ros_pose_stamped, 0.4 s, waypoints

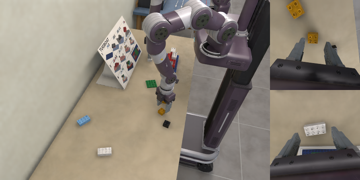R 417 -163 54, -1 0 -100, -16 99 0, 85. L 238 308 60, -1 -1 -100, -80 60 0, 53. Base. Camera 196 1093 954, 18 -68 -71, -96 -27 2
right_pose: {position: {x: 0.4167, y: -0.1629, z: 0.0536}, orientation: {x: 0.079, y: -0.997, z: 0.001, w: 0.004}}
right_gripper: {position: 0.0855}
left_pose: {position: {x: 0.2377, y: 0.3084, z: 0.0604}, orientation: {x: 0.449, y: -0.894, z: 0.002, w: 0.004}}
left_gripper: {position: 0.0535}
base: {forward: 0.0000, left: 0.0000, turn_left: 0.000}

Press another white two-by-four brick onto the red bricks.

right_pose: {position: {x: 0.4181, y: -0.1627, z: 0.0232}, orientation: {x: 0.074, y: -0.997, z: 0.001, w: 0.004}}
left_pose: {position: {x: 0.2379, y: 0.3084, z: 0.0602}, orientation: {x: 0.449, y: -0.894, z: 0.002, w: 0.004}}
base: {forward: -0.0002, left: 0.0000, turn_left: 0.000}
